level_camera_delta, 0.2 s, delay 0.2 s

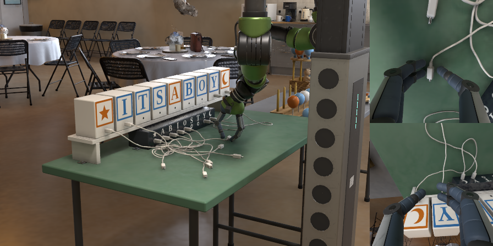R 258 336 2211, -22 97 14, -53 0 -85, 22, tips 0 -20 145, 12 19 146, -12 19 146. L 159 508 1878, -13 99 0, -91 -12 39, 22, tips 0 20 145, 12 -19 147, -12 -18 146. Base. Camera 1328, 0 24 97, 100 1 0

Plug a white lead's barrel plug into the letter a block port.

R500500500500500500501t500500500i500500500m500500500 L500500500500500500490t500495500i500506500m500504500 B500500500
